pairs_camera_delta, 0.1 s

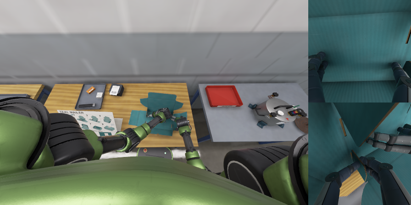R 177 144 969, -37 -12 92, -86 -33 -39, 0, tips 0 -7 145, 12 7 146, -12 12 147. L 27 158 1015, 2 40 92, -97 -23 13, 126, tips 0 83 140, 12 -84 140, -12 -81 142. Base. Camera 983, 0 -46 -89

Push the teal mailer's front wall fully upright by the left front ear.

R: position x=+0 y=+6 z=+2 rotation rx=+0.0 ry=+0.1 rz=+0.2 thumb thumb_x=+0 thumb_y=+8 thumb_z=-3 index index_x=+0 index_y=-6 index_z=-3 middle middle_x=+0 middle_y=-11 middle_z=-5 | L: position x=-2 y=+6 z=+7 rotation rx=-0.2 ry=-0.3 rz=+0.2 thumb thumb_x=+0 thumb_y=-11 thumb_z=+5 index index_x=+0 index_y=+8 index_z=+4 middle middle_x=+0 middle_y=+6 middle_z=+3 | base forward=+0 left=+0 turn_left=+0.0
